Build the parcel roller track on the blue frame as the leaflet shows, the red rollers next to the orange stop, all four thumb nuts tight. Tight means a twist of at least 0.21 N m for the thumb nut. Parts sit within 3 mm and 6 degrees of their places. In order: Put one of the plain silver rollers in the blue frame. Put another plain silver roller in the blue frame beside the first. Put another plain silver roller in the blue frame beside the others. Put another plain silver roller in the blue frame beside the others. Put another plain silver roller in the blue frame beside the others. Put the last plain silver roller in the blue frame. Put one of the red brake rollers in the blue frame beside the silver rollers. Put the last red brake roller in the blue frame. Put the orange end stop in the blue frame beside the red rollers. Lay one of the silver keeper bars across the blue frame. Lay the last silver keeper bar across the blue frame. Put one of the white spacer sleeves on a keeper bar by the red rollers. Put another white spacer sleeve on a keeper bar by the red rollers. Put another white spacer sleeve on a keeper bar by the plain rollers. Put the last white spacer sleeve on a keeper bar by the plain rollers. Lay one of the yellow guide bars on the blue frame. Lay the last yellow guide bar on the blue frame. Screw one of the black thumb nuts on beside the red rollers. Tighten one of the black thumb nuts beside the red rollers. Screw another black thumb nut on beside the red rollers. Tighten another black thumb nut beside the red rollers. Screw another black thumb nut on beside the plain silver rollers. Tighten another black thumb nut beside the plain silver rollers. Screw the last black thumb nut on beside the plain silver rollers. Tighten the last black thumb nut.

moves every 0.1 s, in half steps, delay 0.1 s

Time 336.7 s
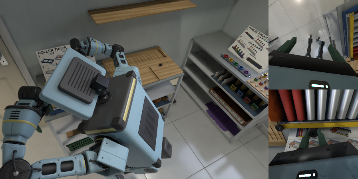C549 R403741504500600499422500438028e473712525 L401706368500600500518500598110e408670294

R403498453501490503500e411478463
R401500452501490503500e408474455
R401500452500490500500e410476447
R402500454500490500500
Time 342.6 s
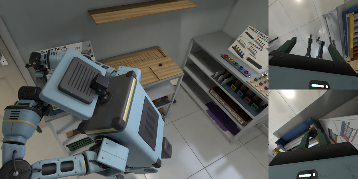C549 R351751478499600500517501599028e427709487 L401706368500600501518499598110e408670294

R500502504500608500500
R500502504500606500500
R500502504500606500500
R500502504500608500500
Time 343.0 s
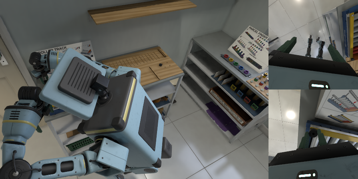C549 R351751478499600499581501558028e427710487 L401706368500600501518499598110e408670294

R500502504500608500500
R500502504501608498500
R500502504501608498500
R500502504500608500500
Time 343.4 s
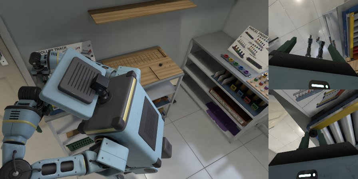C549 R351751478499600499598500483028e427710486 L401706368500600501518499598110e408670294

R500502504500608500500
R500502504501608498500
R500502504501608498500
R500502504500600500500
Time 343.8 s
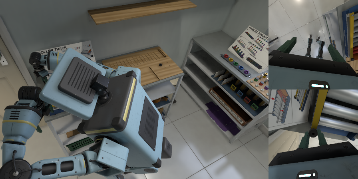C549 R351751478499600499565500424028e427711486 L401706368500600501518499598110e408670294

R502502505500564500500
hold
hold
hold
